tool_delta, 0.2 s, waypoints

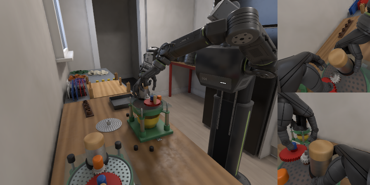R 11 309 797, 27 78 -57, -85 -8 -52, 53, tips 15 6 104, 21 69 105, 6 74 105, -9 36 47, -18 35 43. L 37 250 744, 0 100 0, 99 0 11, 39, tips 12 -13 105, 20 -65 105, 6 -66 105, -9 -34 55, -18 -33 50. Base. Camera 480, -2 34 94, 100 5 0

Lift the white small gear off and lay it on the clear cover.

R498500503500500500485t497523497i499491499m499486498r500499500l501499501 L505495513501500490499t500500500i500500500m500500500r500500500l500500500 B500500500
